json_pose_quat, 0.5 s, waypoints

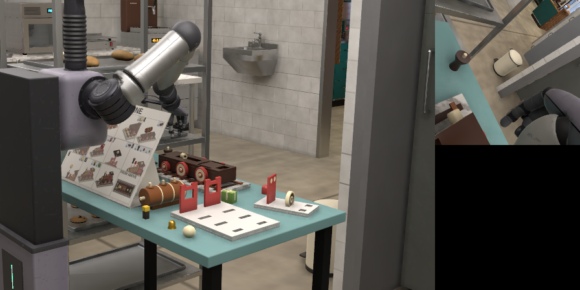R 470 77 143, 0 -1 -100, 94 33 0, 17, tips 13 19 105, 13 61 105, 6 37 63, -8 34 55. Base. Camera -897 -1678 615, 65 73 -22, 75 -66 2
{"arm": {"position": [0.470, 0.077, 0.143], "rotation": [0.000, 0.578, 0.816, -0.003], "gripper": 0.017, "thumb": [0.013, 0.019, 0.105], "index": [0.013, 0.061, 0.105], "middle": [0.006, 0.037, 0.063], "ring": [-0.008, 0.034, 0.055]}, "base": [0.000, 0.000, 0.000]}

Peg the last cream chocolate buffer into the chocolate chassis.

{"arm": {"position": [0.471, 0.043, 0.158], "rotation": [0.001, 0.253, 0.967, 0.000], "gripper": 0.018, "thumb": [0.013, 0.018, 0.105], "middle": [0.005, 0.037, 0.063]}}
